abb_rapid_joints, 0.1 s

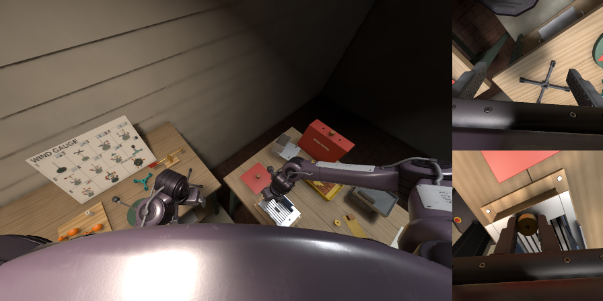R joints 56 48 -105 97 -50 -27 -67, 344 -211 73, 0 0 -100, 34 -94 0, 27. L joints -31 9 -16 135 -5 -103 23, 269 148 234, 0 0 -100, 0 100 0, 110. Torso joints 945. Base. Camera 124 0 842, 54 1 -84, 1 -100 0
T_ROB_R: MoveAbsJ [55.9,47.5,-105.3,97.0,-50.4,-26.8,-67.1], vmax, fine, tool0;
T_ROB_R: g_MoveTo 26.8;
T_ROB_L: MoveAbsJ [-31.4,8.6,-16.0,135.4,-5.3,-103.0,23.2], vmax, fine, tool0;
T_ROB_L: g_MoveTo 110.0;
Set_torso [945.3];
Set_base [0.0,0.0,0.0];

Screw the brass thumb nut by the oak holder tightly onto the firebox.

T_ROB_R: MoveAbsJ [50.6,48.3,-98.2,96.5,-52.6,-29.0,-40.0], vmax, fine, tool0;
T_ROB_R: g_MoveTo 16.3;
Set_base [0.1,0.0,0.0];
